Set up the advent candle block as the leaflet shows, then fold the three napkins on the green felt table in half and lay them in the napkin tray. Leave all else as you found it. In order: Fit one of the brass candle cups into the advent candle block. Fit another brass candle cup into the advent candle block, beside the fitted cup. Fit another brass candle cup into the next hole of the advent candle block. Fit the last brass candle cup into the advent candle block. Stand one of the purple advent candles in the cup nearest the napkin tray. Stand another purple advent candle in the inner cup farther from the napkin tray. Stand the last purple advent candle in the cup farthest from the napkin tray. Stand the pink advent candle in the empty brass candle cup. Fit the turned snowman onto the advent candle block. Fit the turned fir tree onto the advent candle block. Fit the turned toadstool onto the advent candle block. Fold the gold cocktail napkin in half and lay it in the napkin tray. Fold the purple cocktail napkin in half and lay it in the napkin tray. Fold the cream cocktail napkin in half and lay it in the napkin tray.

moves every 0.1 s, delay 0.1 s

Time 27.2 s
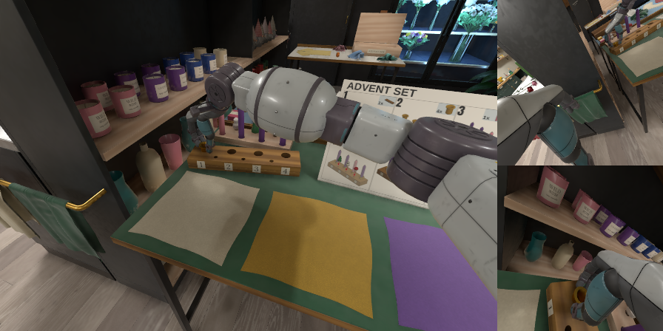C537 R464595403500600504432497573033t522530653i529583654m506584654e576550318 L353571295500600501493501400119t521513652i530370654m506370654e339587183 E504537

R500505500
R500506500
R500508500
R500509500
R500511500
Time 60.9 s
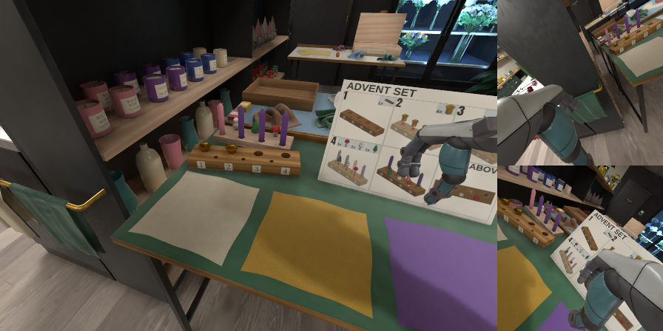C537 R591574331500600500504500600060t521518653i530598654m506598654e668537221 L353571295500600501493501400119t521513652i530370654m506370654e339587183 E504537

R544500484500506499500
R544500485500506500500
R544500486500505500500
R544500487500504500500
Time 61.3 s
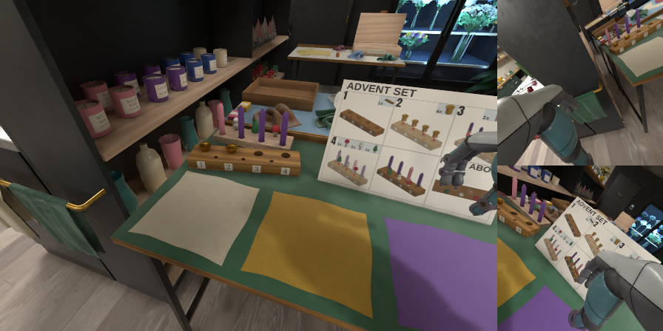C537 R609574324500600500513500599060t521518653i530598654m506598654e670536203 L353571295500600501493501400119t521513652i530370654m506370654e339587183 E504537

R543500488500504500500
R543500490500503500500e498500471
R543500492500502500500
R542500493500502500500
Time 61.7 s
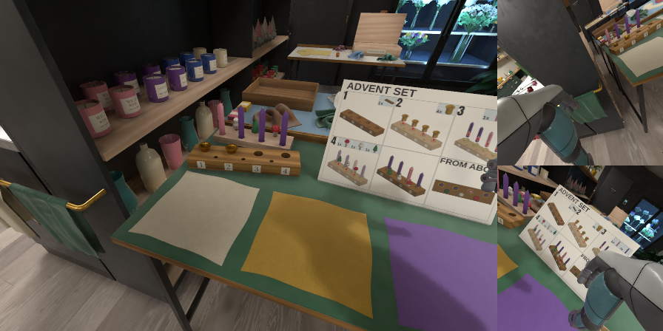C537 R627573319500600500518500598060t521518653i530598654m506598654e669534188 L353571295500600501493501400119t521513652i530370654m506370654e339587183 E504537

R543501494
R545501496
R548501498e498502487
R549501500
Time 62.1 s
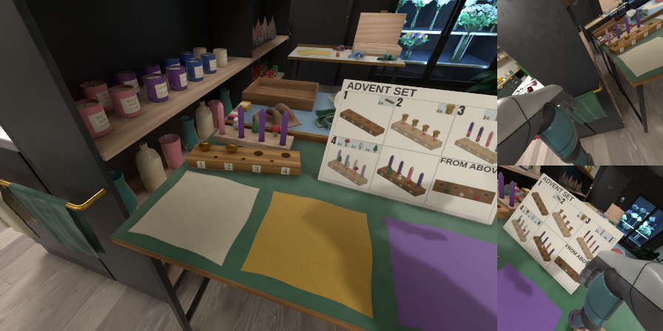C537 R644573316500600500520500598060t521518653i530598654m506598654e668533180 L353570295500600501493501400119t521513652i530370654m506370654e339587183 E504537

R550501503
R549502505
R546502510500500499500
R542502515
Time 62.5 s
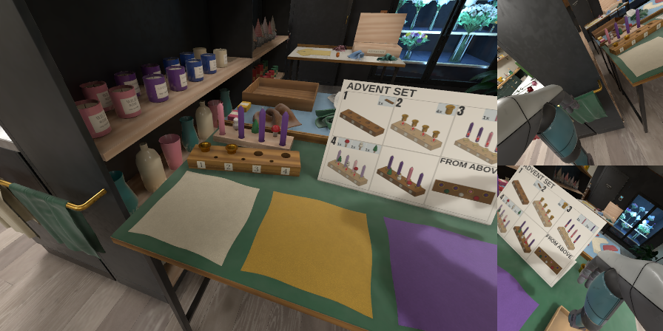C537 R662574316499600500519500598060t521518653i530598654m506598654e667534178 L353571295500600501493501400119t521513652i530370654m506370654e339587183 E504537

R535502521
R529502527
R525502533
R522503537
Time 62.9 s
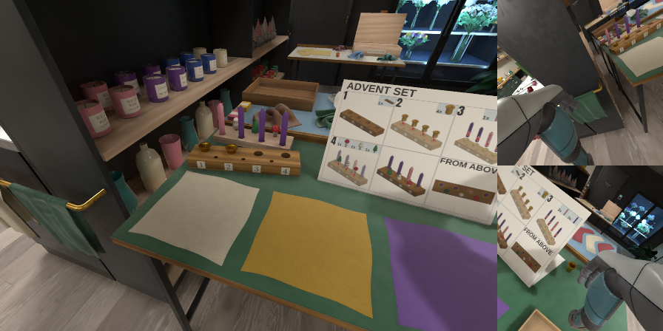C537 R679575324499600500519500598060t521518653i530598654m506598654e669534186 L353571295500600501493501400119t521513652i530370654m506370654e339587183 E504537

R520504541
R518505544
R516505545
R515506545
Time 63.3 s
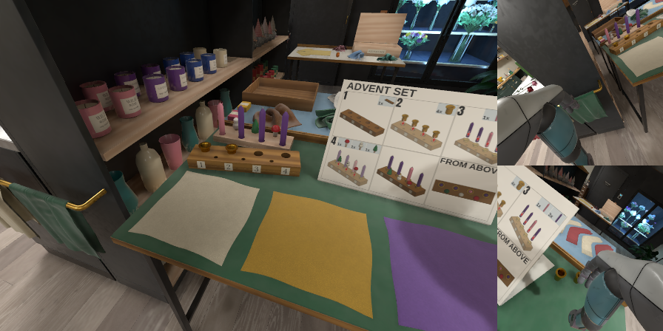C537 R687576338499600500519500598060t521518653i530598654m506598654e670536203 L353571295500600501493501400119t521513652i530370654m506370654e339587183 E504537

R514508543e496502545
R512511541
R509512537
R506516531
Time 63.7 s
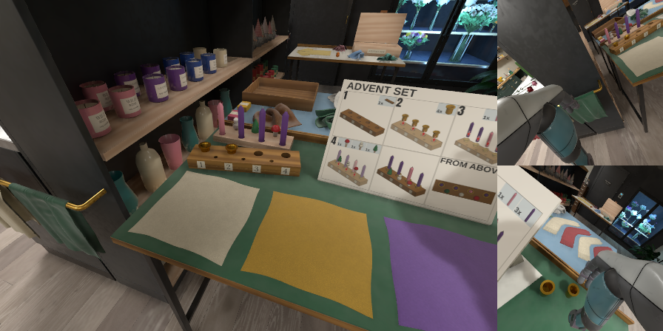C537 R694580357499600500519500598060t521518653i530598654m506598654e668538221 L353571295500600501493501400119t521513652i530370654m506370654e339587183 E504537

R505515524
R503512518
R501505510
R500501504
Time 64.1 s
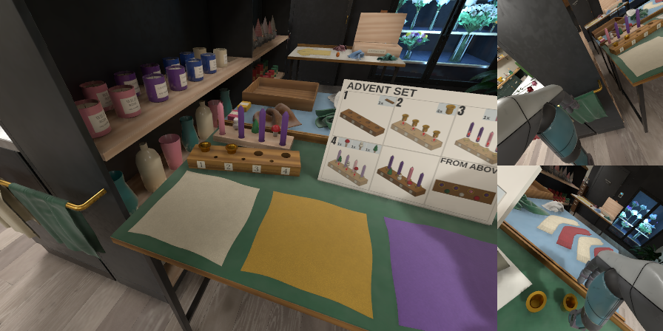C537 R697586368499600500519500598060t521518653i530598654m506598654e666540233 L353571295500600501493501400119t521513652i530370654m506370654e339587182 E504537

hold
hold
hold
R499504499
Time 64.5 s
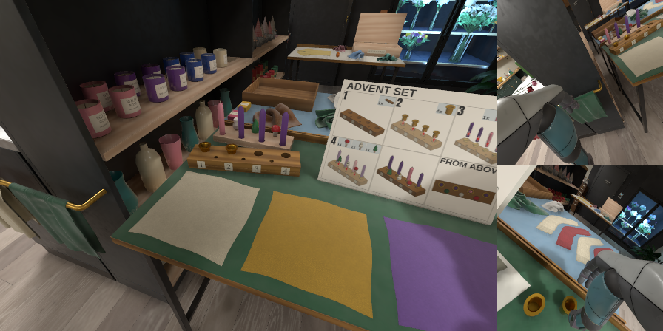C537 R697586369500600500519500598060t521518653i530598654m506598654e666540234 L353571295500600501493501400119t521513652i530370654m506370654e339587183 E504537

R499508499m500499500
R499513498
R499516498t500501500i500499500m500498500
R499518498t500504500i500498500m500499500
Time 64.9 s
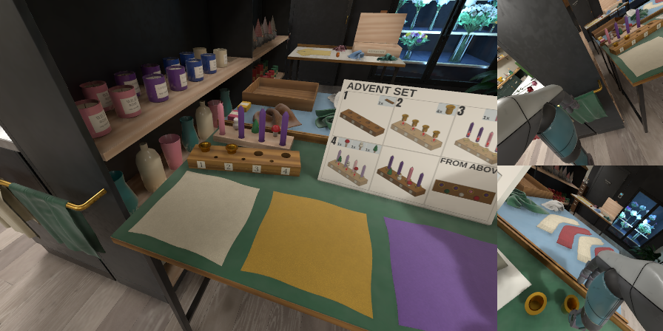C537 R697588369500600500519500598060t521518653i530598654m506598654e666541233 L353571295500600501493501400119t521513652i530370654m506370654e339587183 E504537

R499518499t500501500i500499500m500499500
R499518499t500502500i500499500
R500517500t500505500i500497500m500498500
R500514500t500500501i500500501m500499500
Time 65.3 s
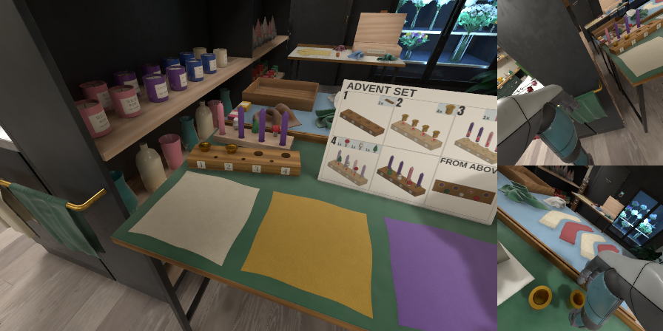C537 R696596368500600500519500598056t521520653i530596654m506597654e666542232 L353571295500600501493501400119t521513652i530370654m506370654e339587183 E504537

R500510500t500503500i500498500m500498500
R500504500t500498500i500501500m500499500
Ri500499500
Rm500501500
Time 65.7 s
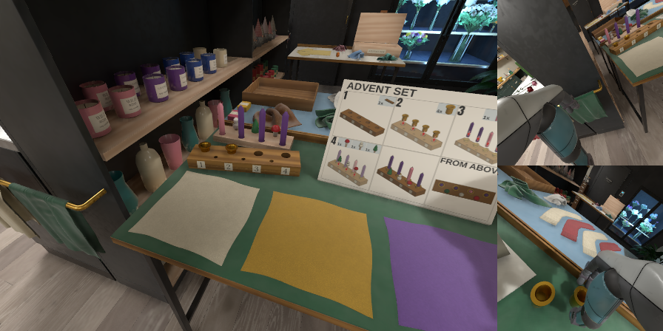C537 R696600368500600500519500598052t521522653i530595655m506595654e666544232 L353571295500600501493501400119t521513652i530370654m506370654e339587183 E504537

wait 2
Rt500503500i500496500m500496500
Rt500507500i500493500m500492500
Rt500510500i500490500m500490500
Rt500511500i500489500m500489500
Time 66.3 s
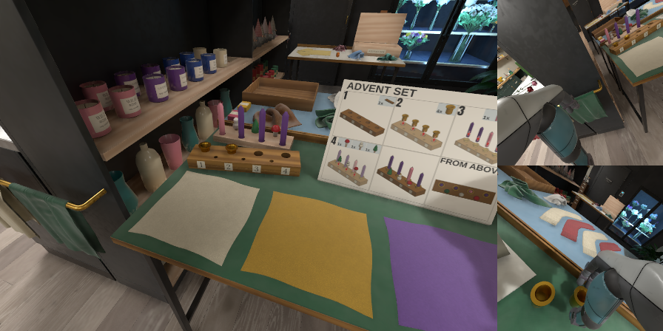C537 R696600368500600500519500598051t521522653i530592655m506593654e666544232 L353571295500600501493501400119t521513652i530370654m506370654e339587183 E504537

Rt500510500m500489500
Rt500509500i500494500m500495500
Rt501502499i500496499m500500499
Rt501511497i500490497m500498498
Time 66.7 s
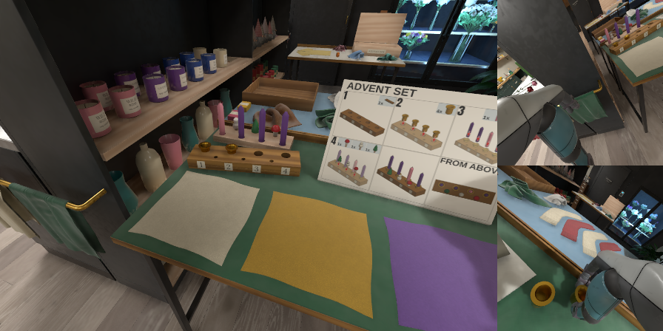C537 R696600368500600500519500598029t521532653i530582655m506581655e666544232 L353571295500600501493501400119t521513652i530370654m506370654e339587183 E504537

Rt502519494i500485495m501494497
Rt502520494
Rm500494498
Rt502520494i499486496m500491498
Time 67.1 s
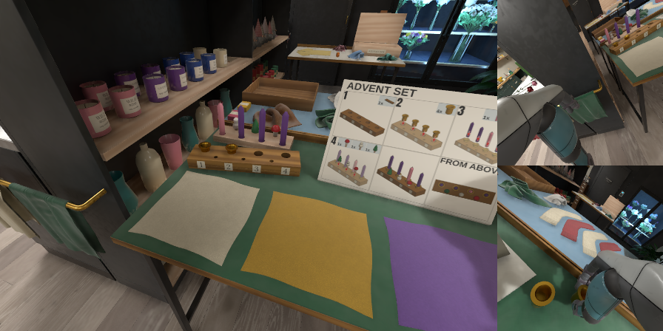C537 R696600368500600500519500598021t522538652i531577654m506580653e666544232 L353571295500600501493501400119t521513652i530370654m506370654e339587183 E504537

hold
Rm501490497
Rt501518495i499488496m501491497
R500498500t501516496i499490497m501492497
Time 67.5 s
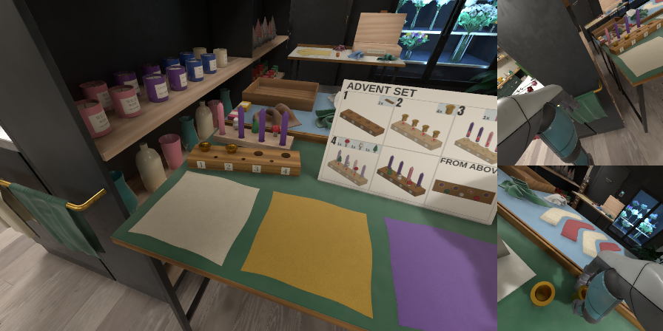C537 R696600368500600500519500598019t522538652i531575654m505579654e666544232 L353571295500600501493501400119t521513652i530370654m506370654e339587183 E504537

R500488500t501515496i499491497m501493497e500494499
R500476500t501514496i499492497e500492499
R500465499t501513497i499492498e501489501
R499463495i499493498m500494498
